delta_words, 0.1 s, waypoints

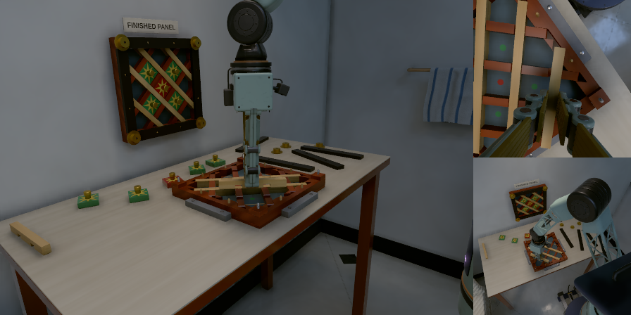R 26 275 748, -2 100 -2, 6 -2 -100, 15. Base. Camera 359, -1 29 96, 100 3 0

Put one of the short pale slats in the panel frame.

R right 2 down 15 away 2 tipaway 1 tipright 1 close 15 B500500500
